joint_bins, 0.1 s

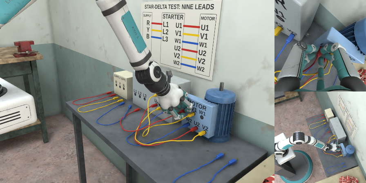R joints 26 41 111 -33 -18 130, 672 -249 109, 68 -15 -72, -42 -88 -22, 26, tips 0 -22 143, 14 -5 141, 12 16 143, -10 19 144, -20 -10 144. Torso joints 718. Base. Camera -56 -674 493, 69 63 -35, 68 -74 0

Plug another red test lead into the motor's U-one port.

128 128 128 128 128 128 68 128 127 128 131 126 129 128 129 128 128 129 128 129 128 128 128 128 128 128
